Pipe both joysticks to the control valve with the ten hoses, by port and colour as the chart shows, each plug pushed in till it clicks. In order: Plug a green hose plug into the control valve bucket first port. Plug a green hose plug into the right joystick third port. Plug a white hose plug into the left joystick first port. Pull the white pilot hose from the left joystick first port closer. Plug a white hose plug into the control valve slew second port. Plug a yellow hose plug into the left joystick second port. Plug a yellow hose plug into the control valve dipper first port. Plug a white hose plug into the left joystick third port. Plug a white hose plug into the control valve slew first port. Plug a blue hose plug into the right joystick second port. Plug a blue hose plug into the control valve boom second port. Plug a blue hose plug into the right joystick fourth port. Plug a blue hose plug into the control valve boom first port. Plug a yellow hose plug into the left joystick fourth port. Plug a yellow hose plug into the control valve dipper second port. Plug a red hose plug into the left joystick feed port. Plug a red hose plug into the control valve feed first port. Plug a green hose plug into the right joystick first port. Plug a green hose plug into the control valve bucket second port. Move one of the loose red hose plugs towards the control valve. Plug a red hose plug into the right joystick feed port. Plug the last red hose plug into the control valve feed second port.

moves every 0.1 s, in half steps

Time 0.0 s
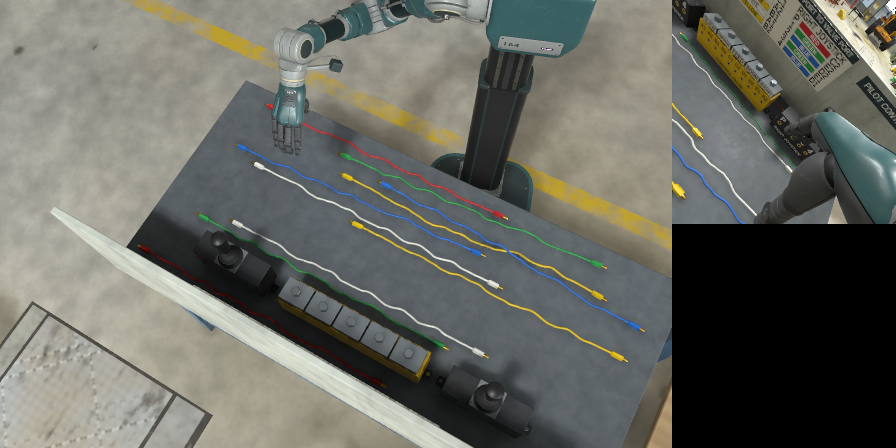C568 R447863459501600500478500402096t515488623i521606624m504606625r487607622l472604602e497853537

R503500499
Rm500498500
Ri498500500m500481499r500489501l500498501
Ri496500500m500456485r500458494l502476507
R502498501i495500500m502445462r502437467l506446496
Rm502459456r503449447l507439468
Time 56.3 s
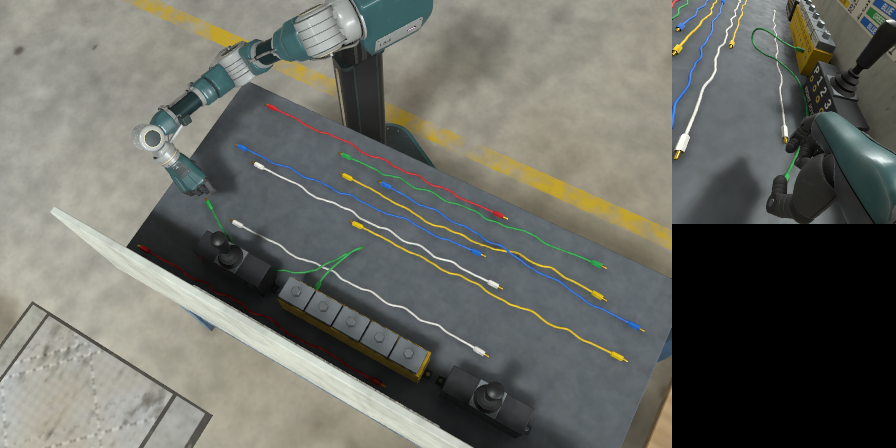C568 R375919453520597517563500422018t517524607i517570608m506544574r490540566l479539559e403878521

R502504470500464500500e466474451
R502508468500464500500e465472450
R504510469500464500500e464466452
R504512471500464500500e472470449
R505514474500464500500e478478443
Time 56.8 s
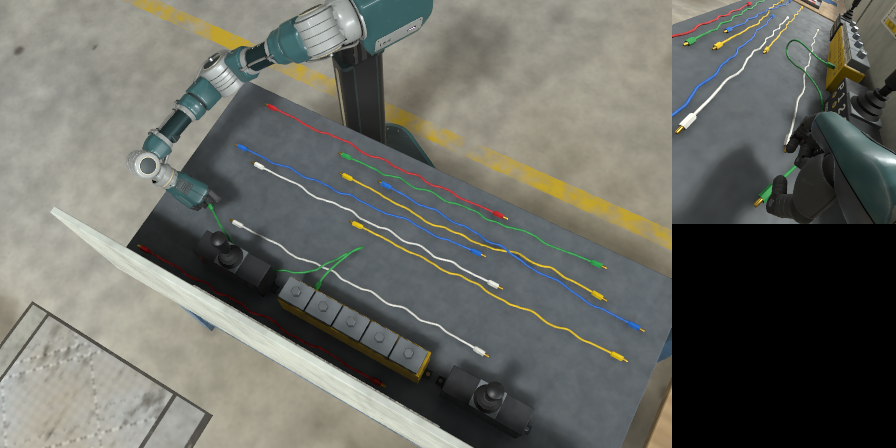C568 R374922445514596522585500447018t517524607i517570608m506544574r490540566l479539559e394870509

R504518476499464502500e480476444
R503520477499464502500e479470446
R504522480500464500500e485474444
R503524484500464500500
R504524486500464500500
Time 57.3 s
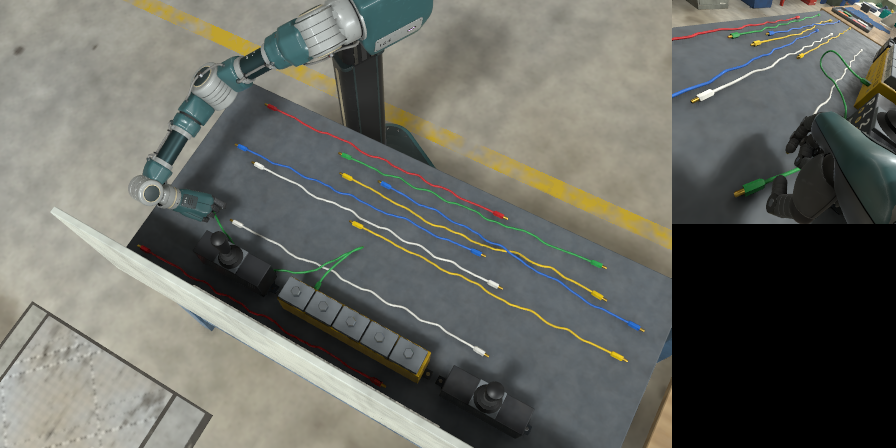C568 R374929440506597525598500478018t517524607i517570608m506544574r490540566l479539559e390865496

R504524491500464500500
R502526494500466500500
R502528496499470502500
R503526499499476502500
R504514500500486500500
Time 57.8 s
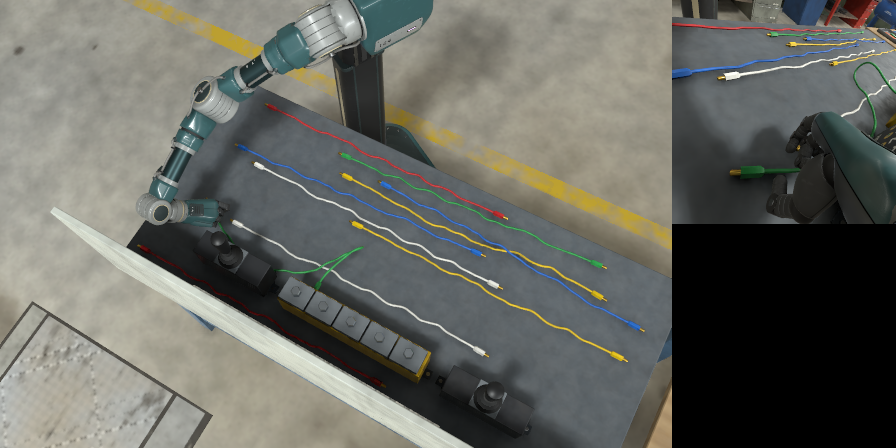C568 R374936438499597526600500505018t517524607i517570608m506544574r490540566l479539559e392864485

R504504502
hold
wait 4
R506498502
hold
hold
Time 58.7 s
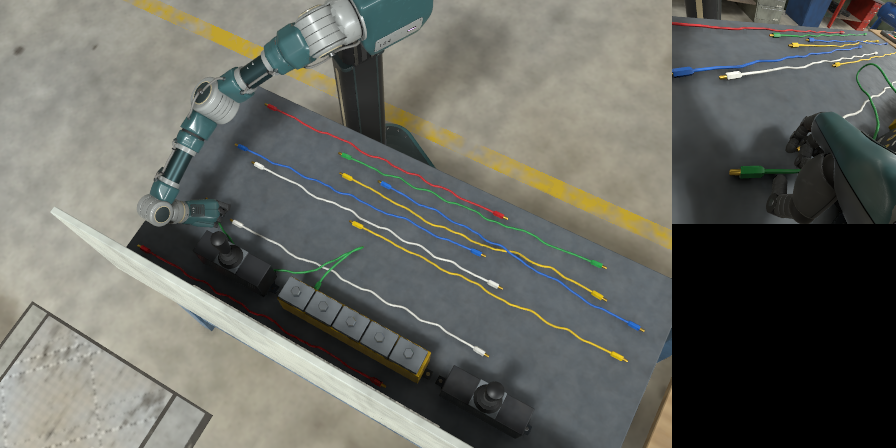C568 R375936438499597526600500506018t517524607i517570608m506544574r490540566l479539559e392865485

hold
R513496510500490500500e495492502
R525492519499480502500e486482518
R529490525499472502500e483474521
R530490526500468500500e483474515
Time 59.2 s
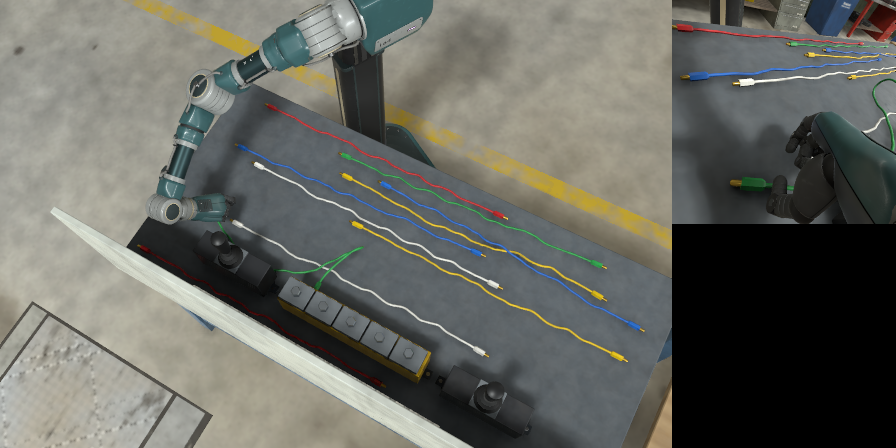C568 R379935442494597525598501522018t517524607i517570608m506544574r490540566l479539559e389861489

R529492523501466498500e487480510
R529492523503466499500
R527490522502470501500
R526490522500478500500
R518494514500488500500
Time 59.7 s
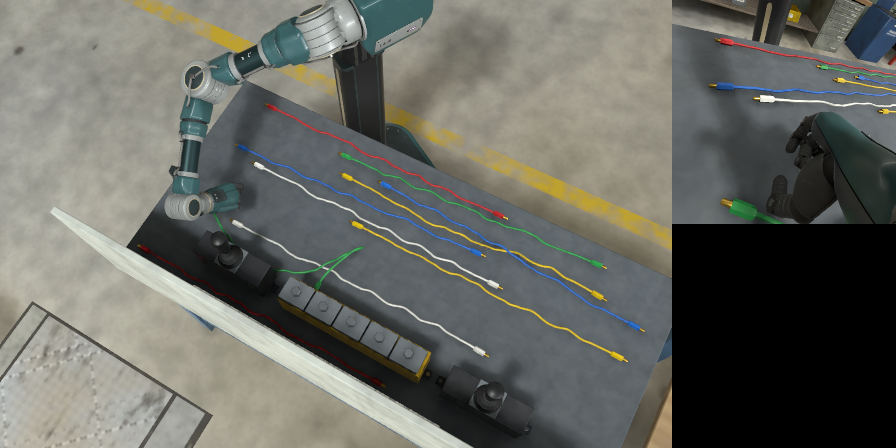C568 R385933448488597523589501546018t517524607i517570608m506544574r490540566l479539559e387857494

hold
hold
hold
hold
hold
R487500499t500501500
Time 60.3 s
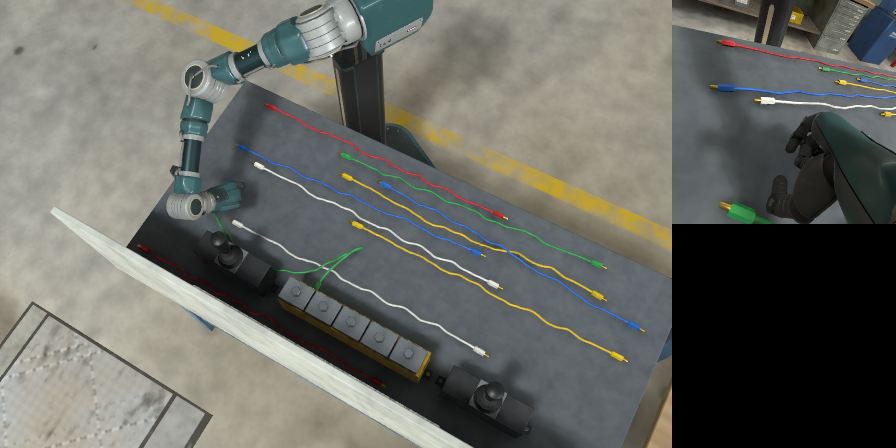C568 R385933448487596523589501546018t517524607i517570608m506544574r490540566l479539559e386857495

R474502495t501506498i501494498m500500499r500500499l500500499
R466504494t500502500i500498500m500500501r500500501l500501500
R466504494t501504499i501496499m500500499r500500499
R466506494498500499500t501510496i502490496m500500497r500501498l500501498
R468510493t500499500i500498500m500500501r499500500l501500500
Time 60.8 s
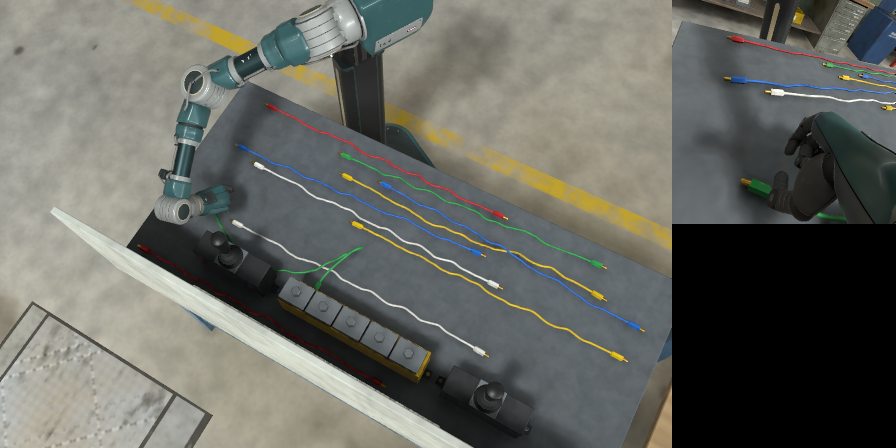C568 R376935446488597523589500546008t518531605i518564606m506544573r490540565l478540559e387857490

R470516494t500504499i500494499m500500499r500500499l501500499
R474520495t500494503i499506503m500500502r500500502l500500501
R484520497l500499501
R492518499t500495501r500500501
R497512501
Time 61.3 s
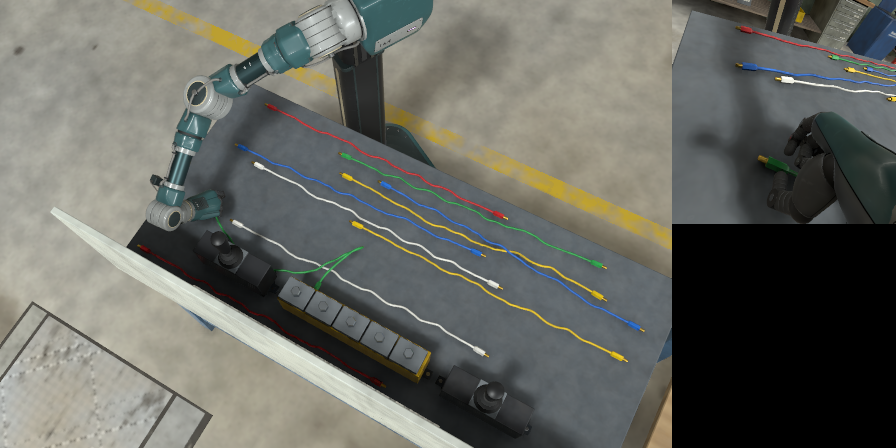C568 R370940445488597523589500546012t518528607i518566608m506543574r490540566l479539559e389859483

hold
hold
hold
R504500502
R506502502
R506504502
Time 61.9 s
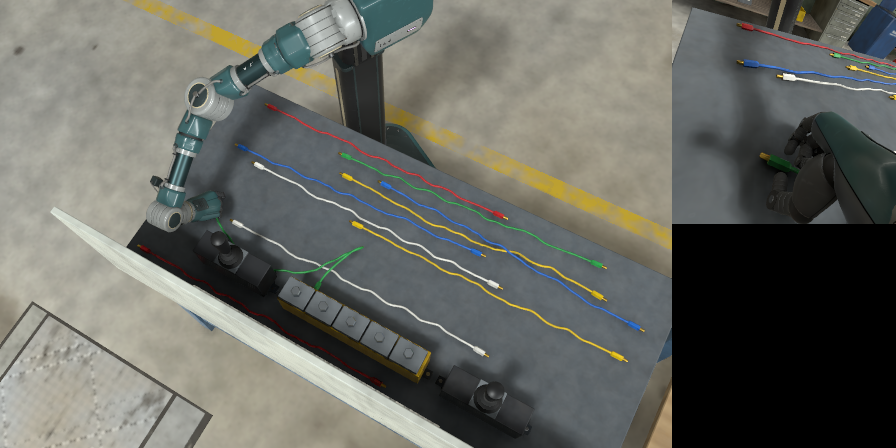C568 R370941445488597522589500546013t518527606i518567608m506543574r490540566l479539559e389859483

R504504502
R504504502
R503504503
R503504503
R501504503
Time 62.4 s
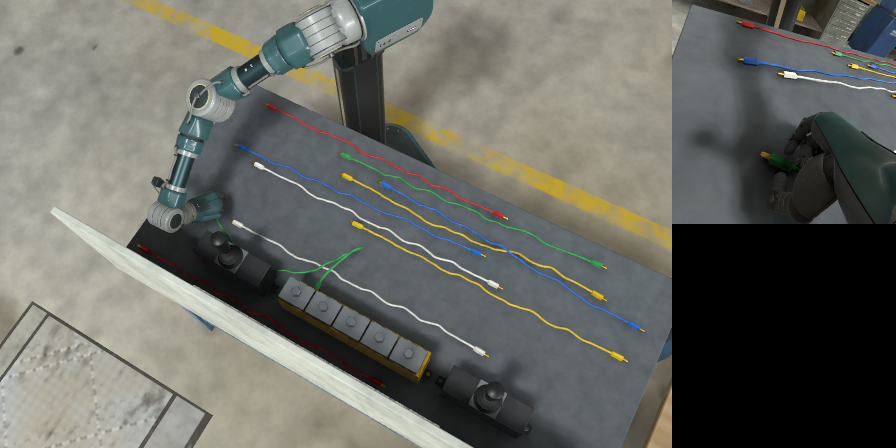C568 R370943445488597522589500546013t518527606i518567608m506543574r490540566l479539559e390860482

R502504501
R504504502
R504502502
R503502503
R503504503
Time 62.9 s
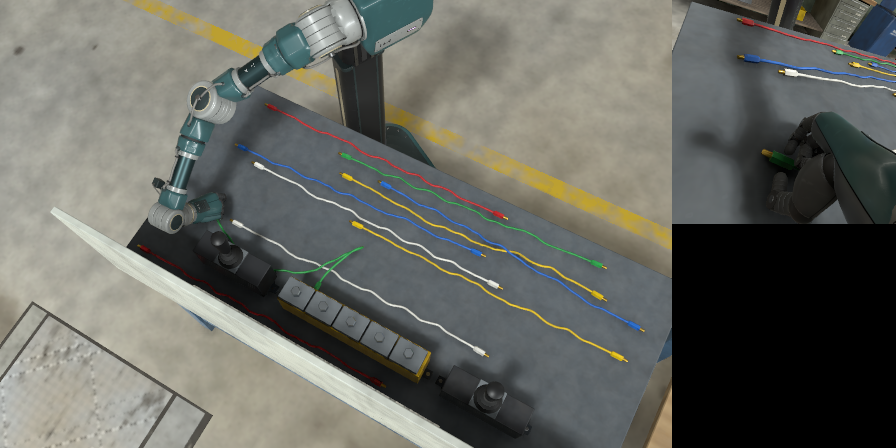C568 R370944445488597522589500546013t518527606i518567608m506543574r490540566l479539559e391861481

R503504503
R504502502
R504498502
hold
hold
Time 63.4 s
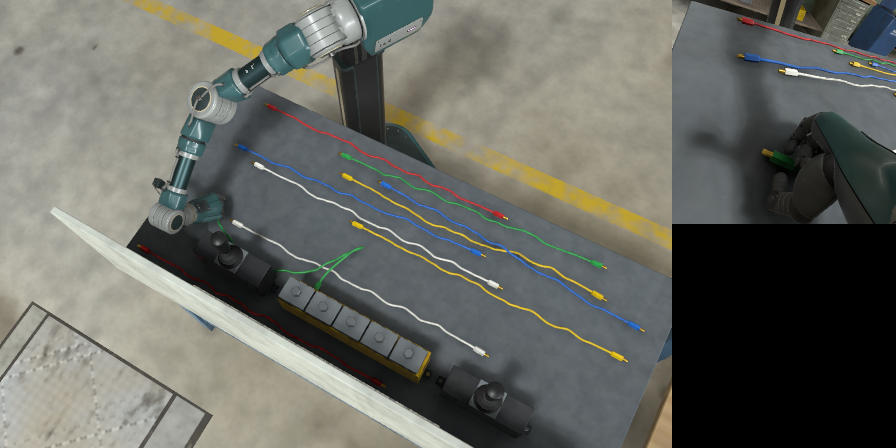C568 R370945445488597522589500546013t518527606i518567608m506543574r490540566l479539559e391861481

Ri499500500
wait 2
R502496501503500499500t500505500i501495500
R502496501502500501500
R504496502498500504500
R503498503498500506500i500495500
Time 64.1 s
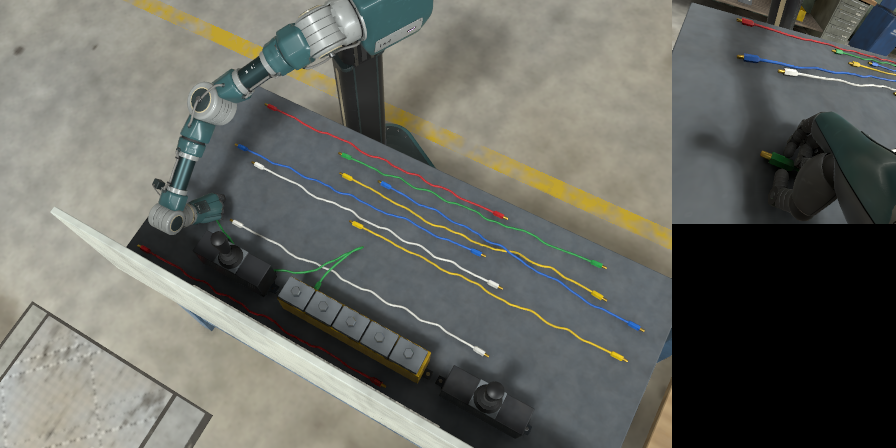C568 R370944445487597523589501546006t518531606i518562608m506543574r490540566l479539559e391861481

Rt500501500
R504498502t500502500i500495500
Rt500499500i500499500
Rt501508496i502492495m500500499r500500499l500501499
Rt502517490i504484489m500500497r500500497l501500497
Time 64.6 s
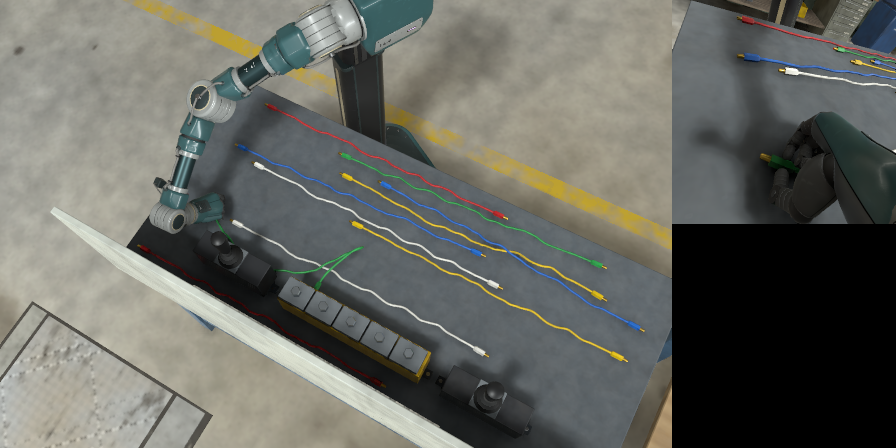C568 R370944445486596522589502546003t518533606i518558607m506543574r490540566l479539559e390861482

Rt503523486i505480485l501500497
Ri504481487m500500497r500500497l501501497
Rt502523486i505479486m500500497r500500497l501501497
Rm500500497
Rt502522486m500500497r500500497l500500498
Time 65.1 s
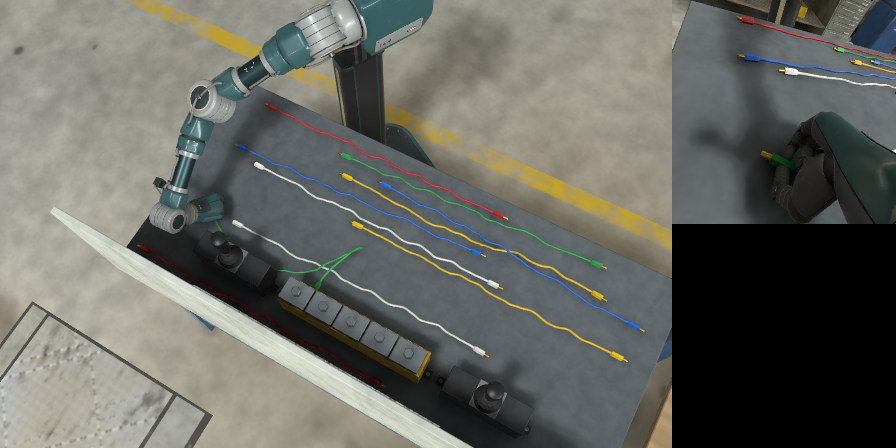C568 R370944445486596522589502546000t519535606i518558607m506543569r490540561l479540555e390861482

hold
Rm500500497r500501497l500500498
hold
Rm500500497r500501498l500501498e497488486
Re491472481
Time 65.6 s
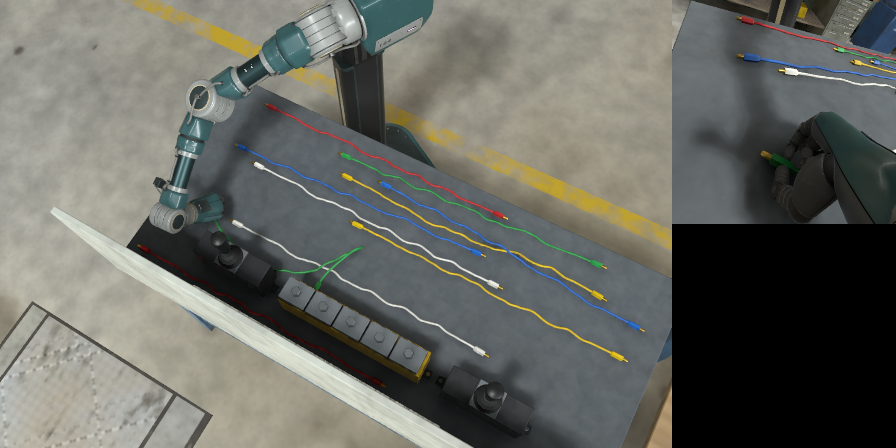C568 R370944445486596522589502546000t519535606i518558607m506544564r490541557l479540552e390859481

Re490468476
Ri505478484m500501499r499501499l500501499e493470475
R504500502e496470474
Re497472471
Rr500501499e499474471
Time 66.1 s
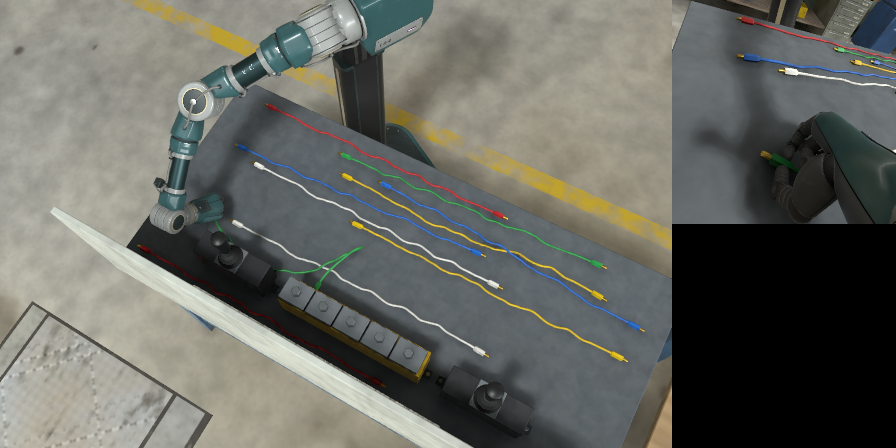C568 R370944445486596523589502546001t519535606i519558607m506544563r490542556l478542551e387850476

Re502478470
Re504480471
Re505482472
Re505486472
R503500503e506490476
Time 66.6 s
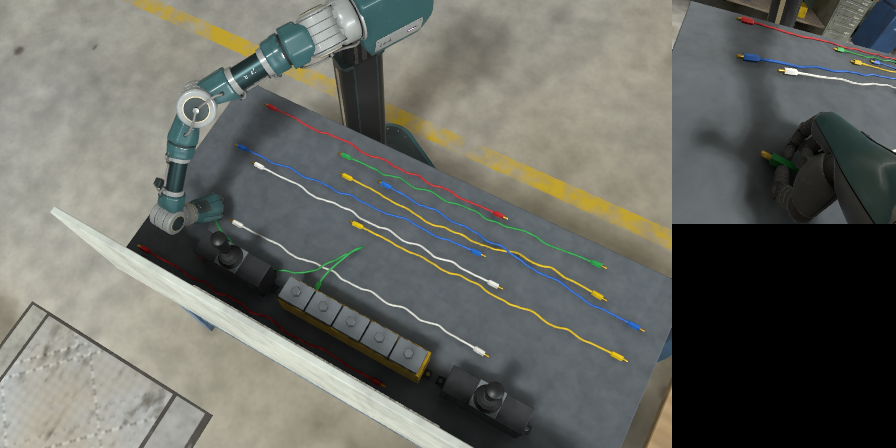C568 R370944445486596523589502546001t519535606i519558607m506544563r490543556l478542550e388842469

Re507494479
Re507496479
Re508496482
Re506500485
Re507502488
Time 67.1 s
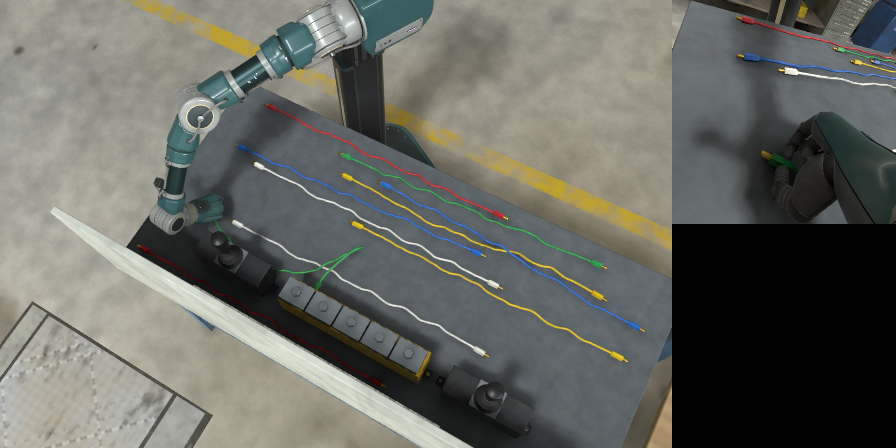C568 R370944444486596522589502546001t519535606i519558607m506544563r490543556l478542550e389838463

R502500505
Re507504490
R502498505
R503492503
R503484503500498500500
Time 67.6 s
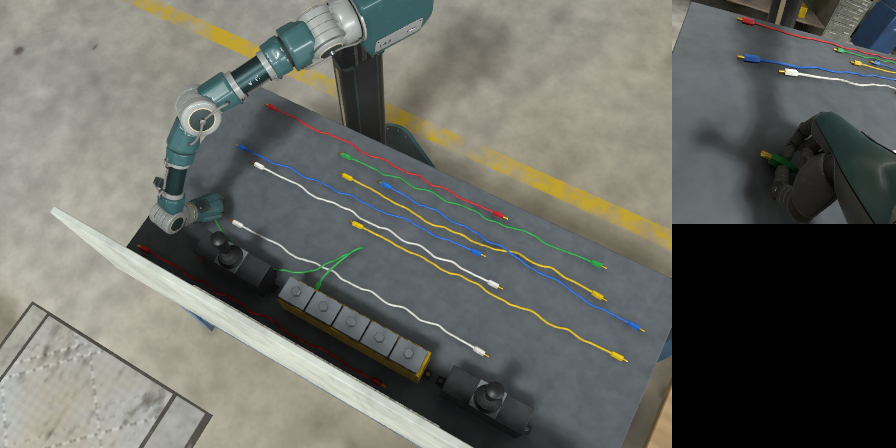C568 R370943445486596522588502547001t519535606i519558608m506544563r490543556l478542550e390836461

R506474502499488502500
R507470503498478506500
R511468500495472507500
R513470499495468507500
R513470499495464507500
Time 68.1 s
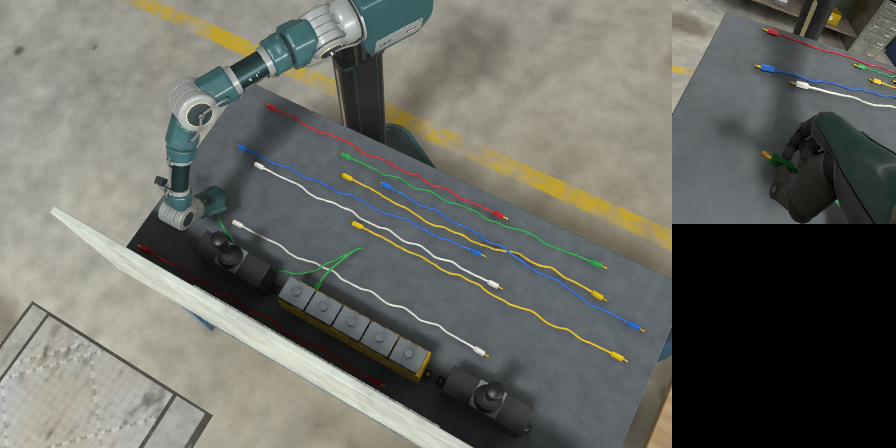C568 R372936444477596515575508565001t519535606i519557608m506544563r490543556l478542550e392822456

R513472499493464506500e508452492
R516472498493466506500e505456498
R520476498493466506500e508460497
R521478496494464504500e512462492
R521478496492464503500
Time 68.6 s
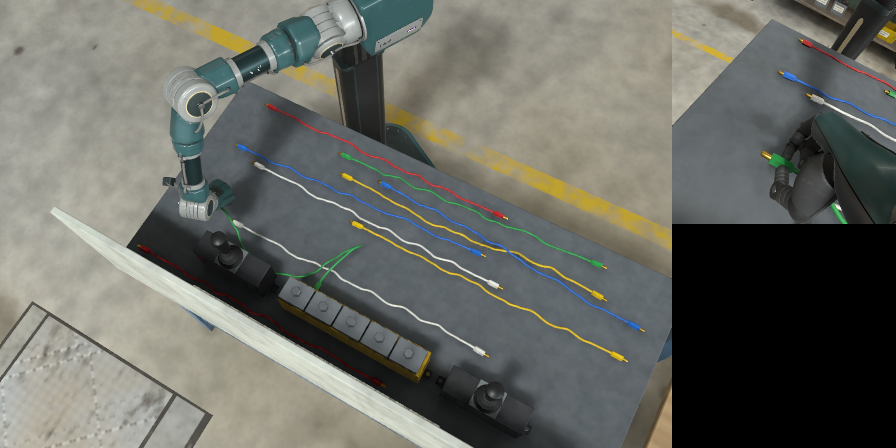C568 R376930442470595499549516585001t519535606i519557608m506544563r490543556l478542550e395809454

R522480494492466503500
R524484495492466503500
R526484496492464503500
R526486496492464503500
R526488494490466502500
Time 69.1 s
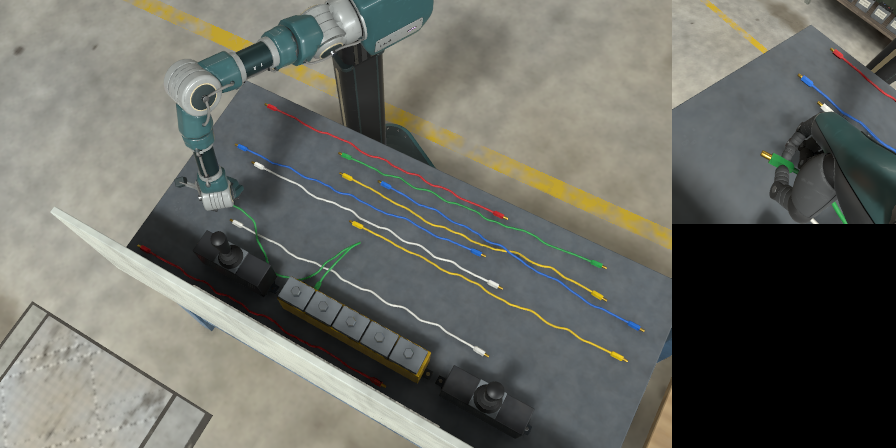C568 R382926440470594482519524595001t519535606i519558608m506544563r490543556l478542550e399799451

R527490492490466502500
R526490494491466501500
R528490495491464501500
R528492495492464499500e521482485
R528494495492466499500
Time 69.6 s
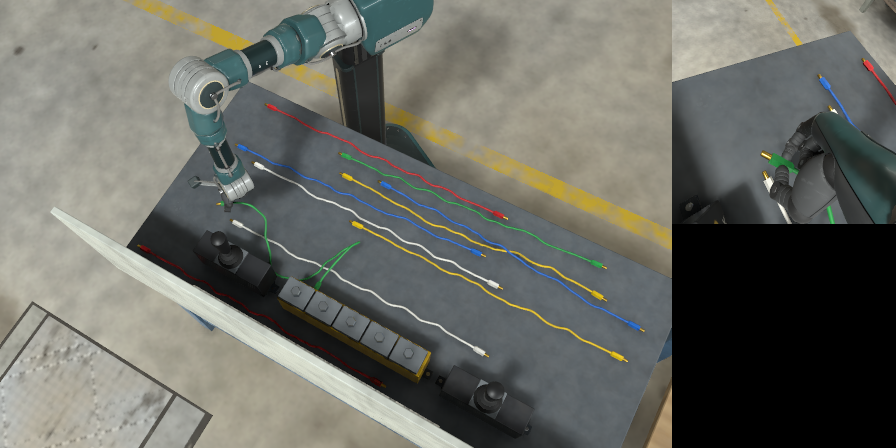C568 R389924437479592466488532594001t519535606i519558608m506544563r490543556l478542550e404793448

R527494492490466498500
R527496492490464498500e526488479
R527498492491464496500
R527498492493466497500
R526498489491466496500
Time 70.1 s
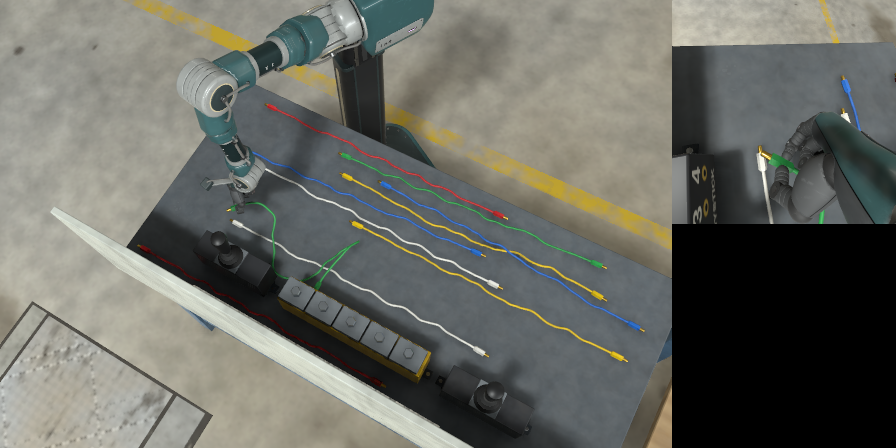C568 R396923434492589455463540584001t519535606i519558608m506544563r490543556l478542550e409790445

R524502489491464496500
R523506488492464494500
R519508486492464494500
R514512487493466495500
R511516485493466495500
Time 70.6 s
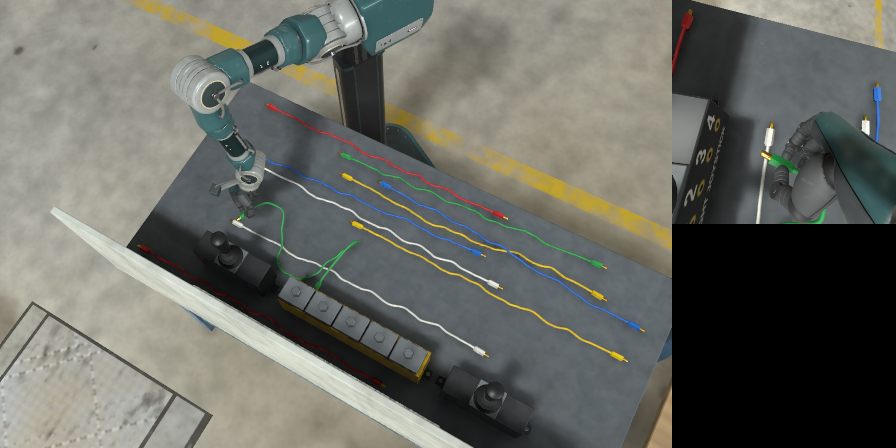C568 R402925429514585449439548563001t519535606i519558608m506544563r490543556l478542550e405792448

R506520485494464493500
R502522486494466493500
R497522488494472493500
R496518490495478496500
R498510495499488497500
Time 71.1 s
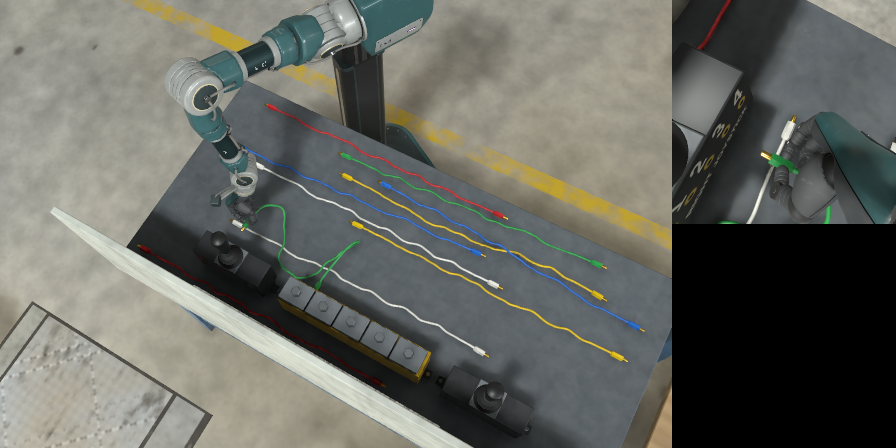C568 R403931426532581451428554543001t519535606i519558608m506544563r490543556l478542550e400797451

hold
hold
hold
R501500503
hold
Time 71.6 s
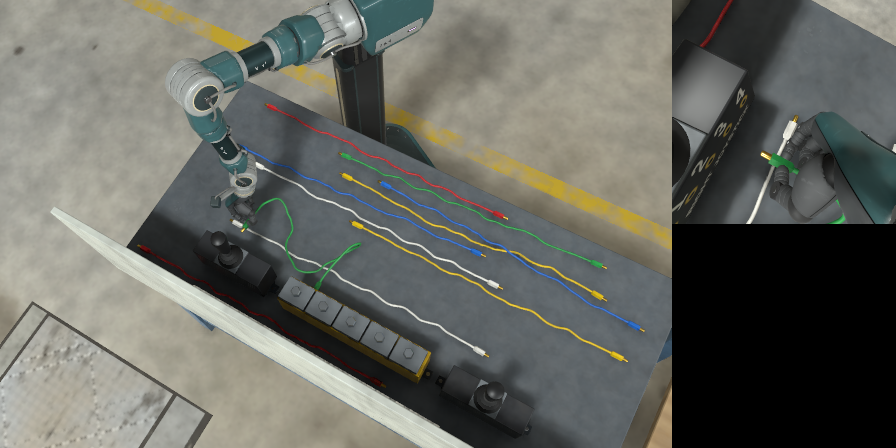C568 R403931425533581452428554543001t519535606i519558608m506544563r490543556l478542550e400798450

hold
Rt501521486i505478483m500501500r500501500
hold
hold
hold
hold
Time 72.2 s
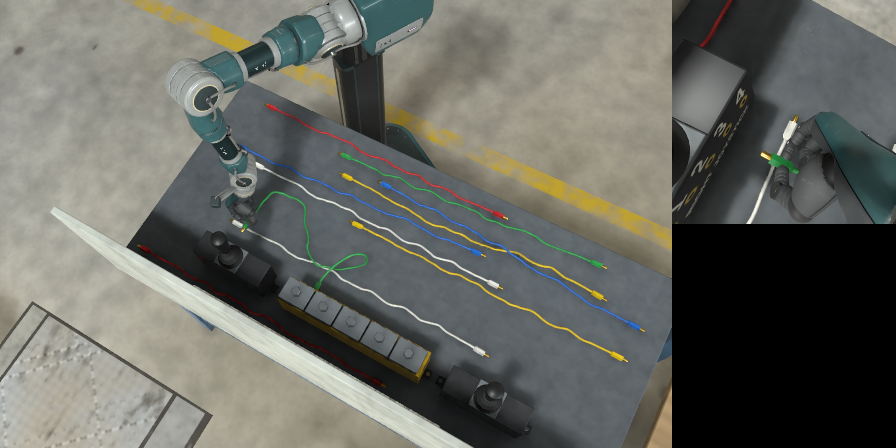C568 R403931425532581452428554543001t519535606i519558608m506545563r490543556l478542550e400798450

R489500491497494501500
R476502479496490500500
R471504470497492501500
R473504471
R480500474
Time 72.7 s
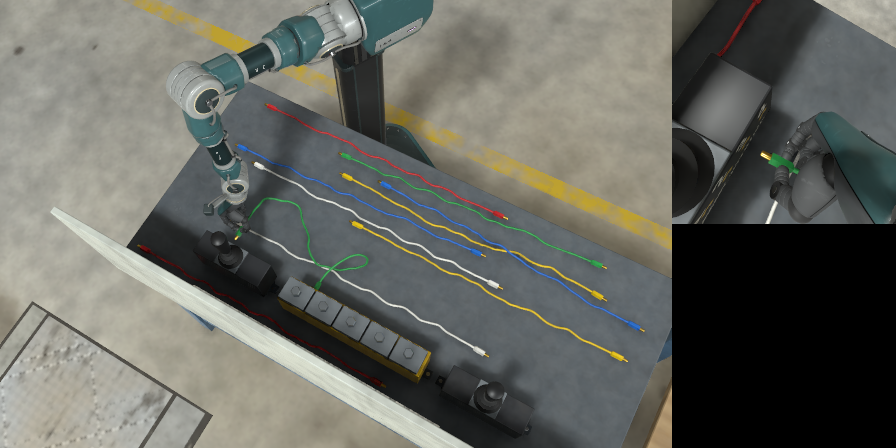C568 R397932420535581452426555539001t519535606i519558608m506545563r490543556l478542550e401799449

R487498479
R491498485
R494498489
R495498491
R496498494
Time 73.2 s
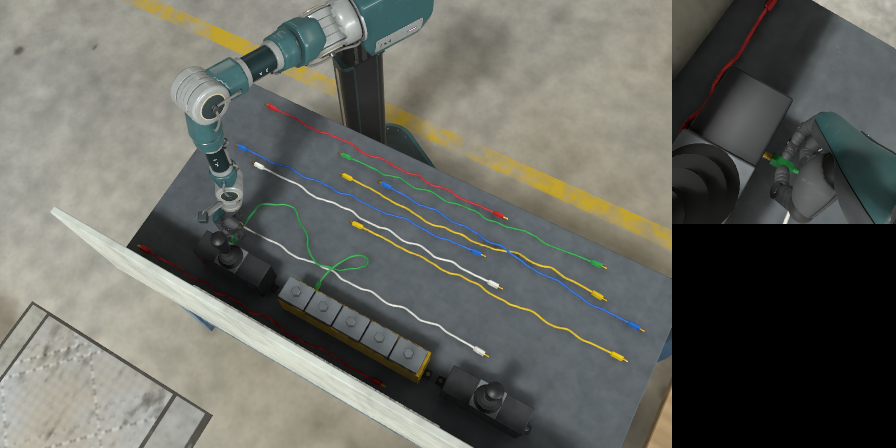C568 R395932415534581452426555539001t518535606i519558608m506545563r490543556l478542550e403799446

hold
hold
hold
R494498493503504497500
R494496489507508494500
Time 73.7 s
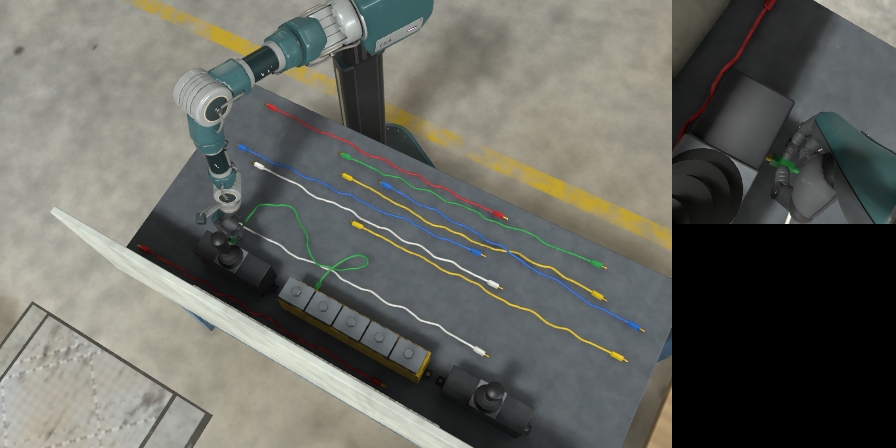C568 R394932415535581453427555541001t517535606i518558608m506545563r490543556l478542550e405799444

R494496484509510495500
R495498485509510495500
R496498483509508495500
R496498483509506495500i506477482e571514445
R496498483509504495500e561518454
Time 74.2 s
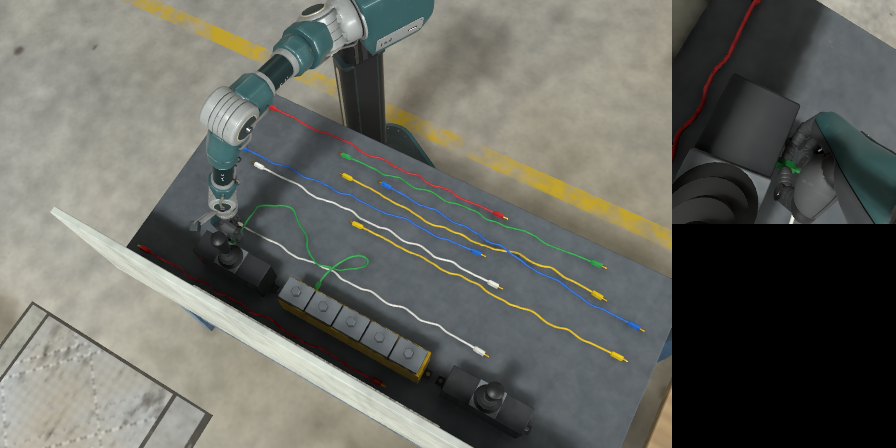C568 R393931413535583457434555551001t514536605i518558608m506545563r490543556l478542550e419800432

R498498484508500497500e546516467
Re527512481
hold
hold
R497496488500496500500
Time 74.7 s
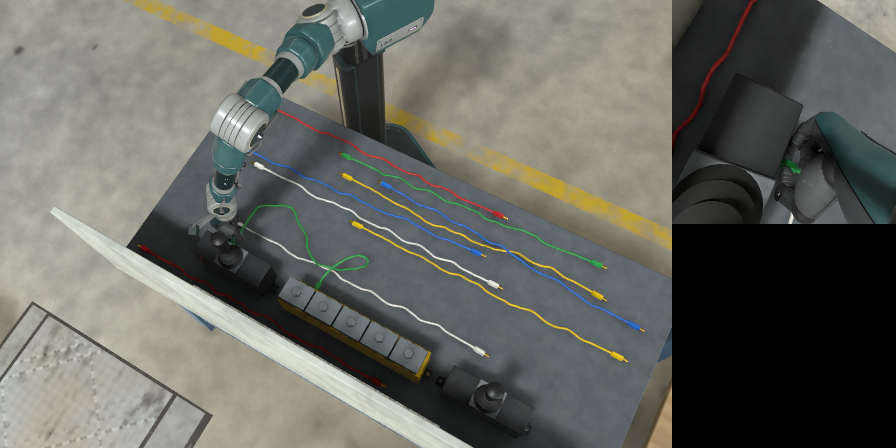C568 R393931413536584459435554553001t514536605i518558608m506545563r490543556l478542550e424801429

R496494490501492498500
R494494489500490500500t507520488i506477481
R493494491500490500500e489498506
Re491498505
R496494490497496501500
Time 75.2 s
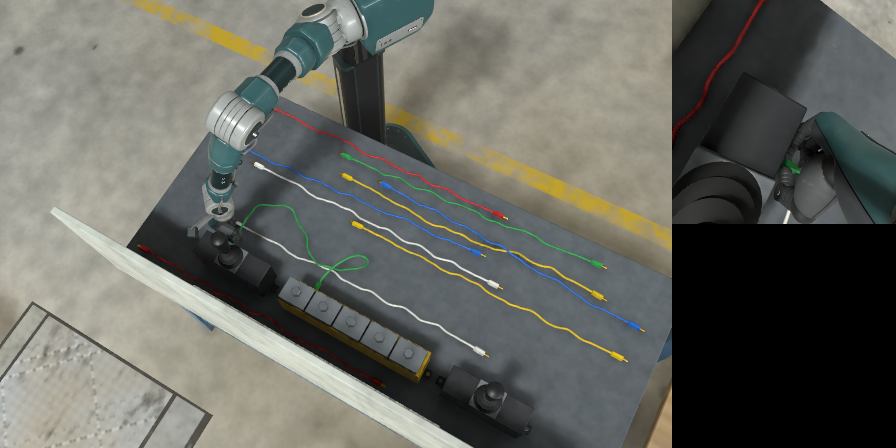C568 R393931413540583462432555549001t514536605i518558609m506545563r490543556l478542550e422801430

hold
hold
R494500489493500506500
R493502491488502508500
R498504488491510507500
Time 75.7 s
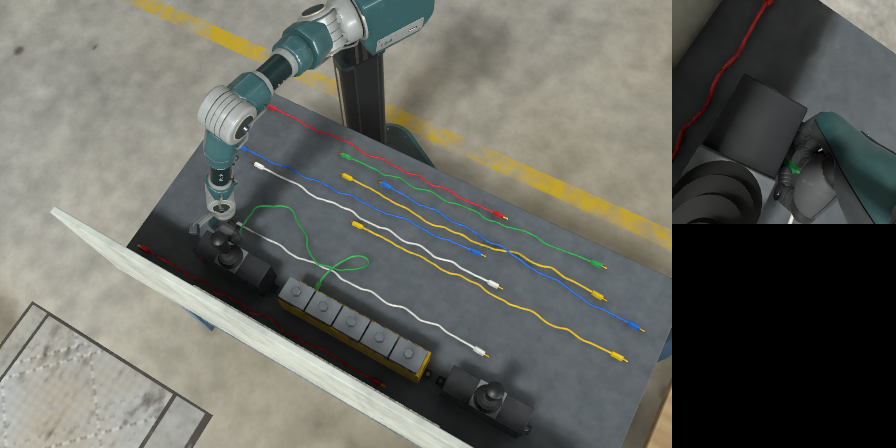C568 R393931412537582457431555547001t514536605i518558608m506545563r490543556l478542550e417800433

R503504493499516502500
R507500490508516497500
R507496490515510491500
R504492491515496491500
R500490494509486493500e513510490
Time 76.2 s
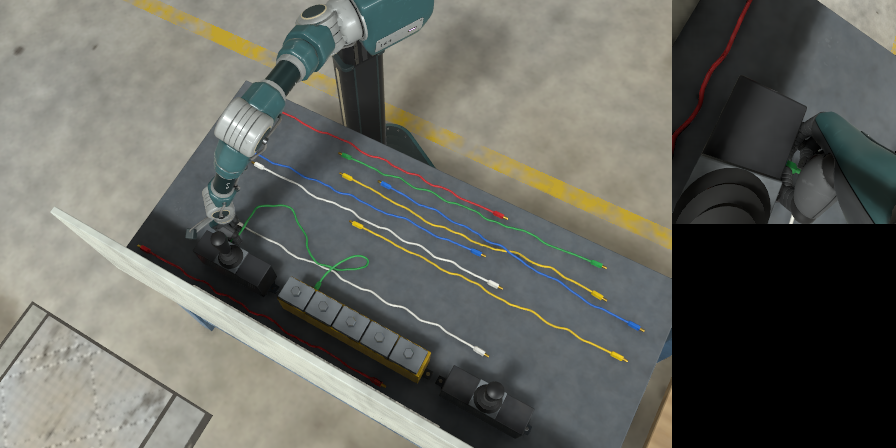C568 R393931412538585463436553555001t514536605i518558608m506545563r490543556l478542550e427802427

R500492494504488495500t508521488e497502501
R502492494501496498500
hold
hold
R503498499489496506500t505516491i504481486
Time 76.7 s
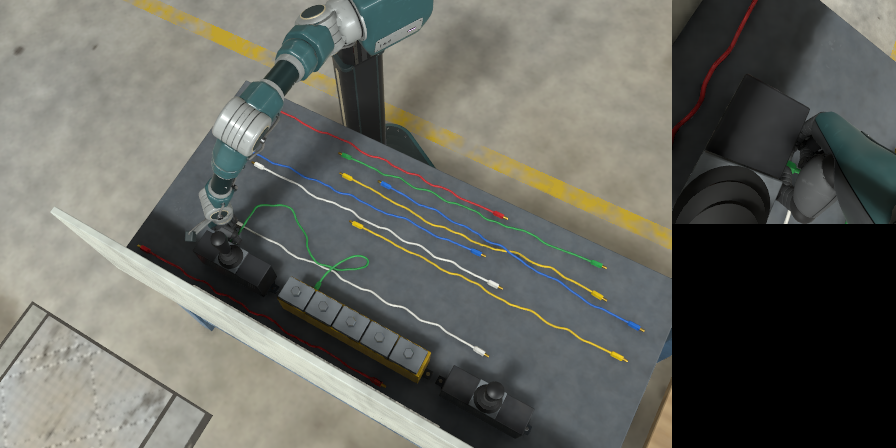C568 R393931412540584465435554554001t515536606i518558609m506545563r490543556l478542550e426802428

R503500503477492512500t502505497i501493496
R501502507474490515500t500499500i500501500
R502504510476490516500t499499500
R507504509485494511500t499498500i500502500
R510504508t499497501i500502500
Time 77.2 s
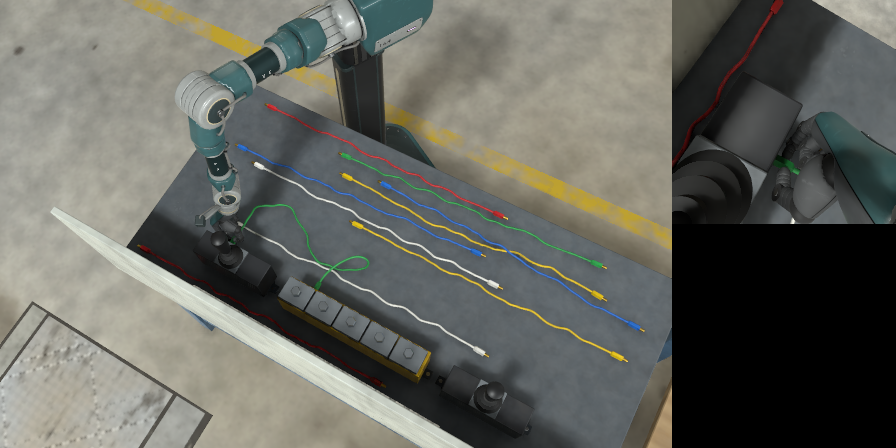C568 R393932413534581452426555539004t516534606i518560609m506545563r490543556l478542550e406799443

R508502508t499494500i499507499m500499502r500499501l500499501
R508498508t501491501i499508499m500499505r500499502l501497503
R506486511498500499500t501495500m500500506r500498506l500499504
R506472516t502499500i500501500m500500506r500499504l500499503
R514458528m500500505r500499507l500500506
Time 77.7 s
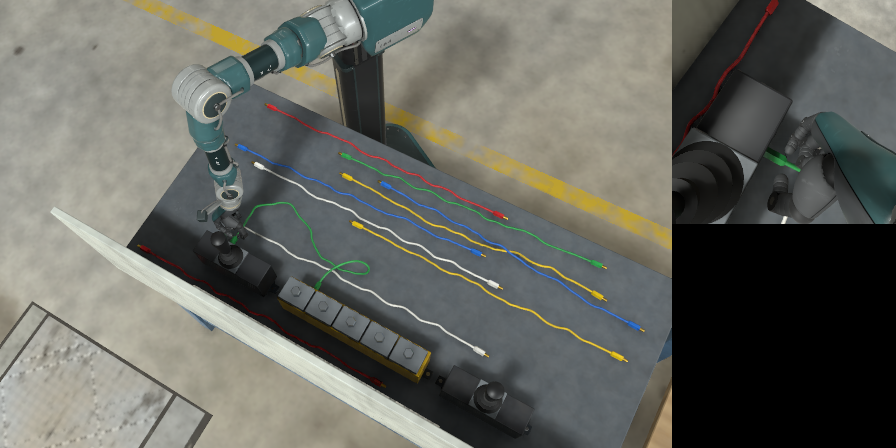C568 R395928415535580452426555538014t517527606i517568608m506545570r490541561l478540555e405796446

R522450540t501501500m500499505r500499505l501499504
R531450554r500499503l501500504
R534454562r500500502
R538458568r500500501
R540462569
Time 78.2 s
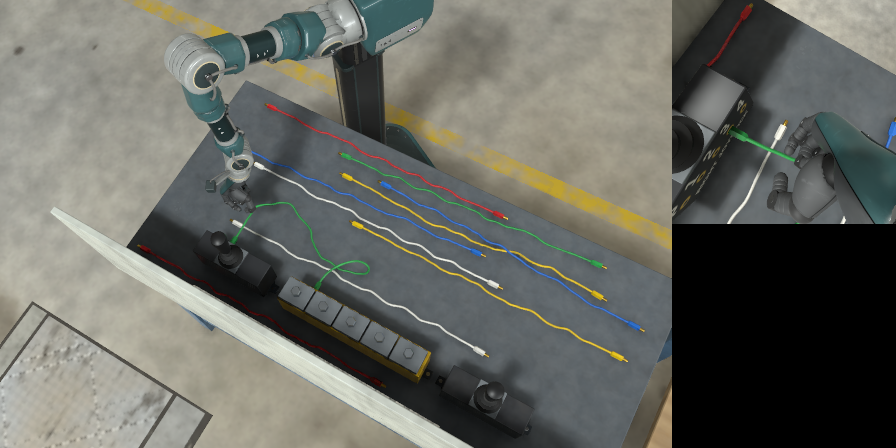C568 R403917429534580452426555538013t517527606i518567608m506544574r490540566l479539559e404784455

R542468570
R542470570
R541474567
R537478561
R528484547
